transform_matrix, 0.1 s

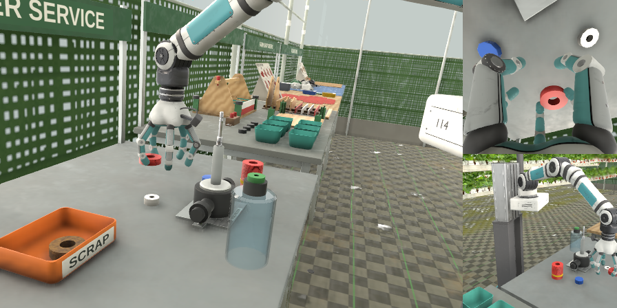R 582 -464 75, 0 0 -100, 97 -25 0, 92, tips 0 -51 147, 48 -15 146, 34 45 147, -32 45 147, -48 -15 146. Base. Camera 545 454 353, -13 -96 -27, -99 11 9
matrix: 0.248 0.969 0.001 0.582 0.969 -0.248 -0.001 -0.464 -0.001 0.001 -1.000 0.075; gripper: 0.092; thumb: 0.000 -0.051 0.147; index: 0.048 -0.015 0.146; middle: 0.034 0.045 0.147; ring: -0.032 0.045 0.147; little: -0.048 -0.015 0.146
base: 0.000 0.000 0.000

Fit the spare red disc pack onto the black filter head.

matrix: 0.248 0.969 -0.001 0.576 0.969 -0.248 0.002 -0.459 0.001 -0.002 -1.000 0.126; gripper: 0.075; index: 0.049 -0.015 0.146; middle: 0.024 0.039 0.146; ring: -0.023 0.039 0.146; little: -0.049 -0.015 0.146
